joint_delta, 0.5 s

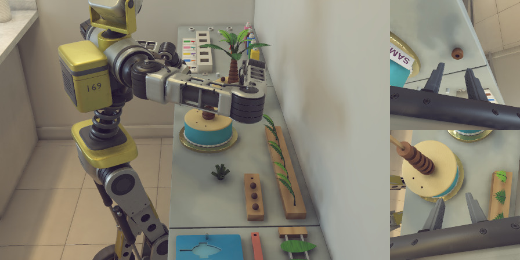R joints 89 60 -97 115 -80 58 -29, 413 -152 183, 8 46 -88, 98 -18 0, 41. L joints 20 57 -40 116 -149 78 65, 440 315 58, 44 15 -88, -33 94 0, 41. Torso joints 454. Base. Camera -407 -1336 1001, 40 74 -54, 88 -48 -1

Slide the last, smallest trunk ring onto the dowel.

L477482484463465458502500 B500500500
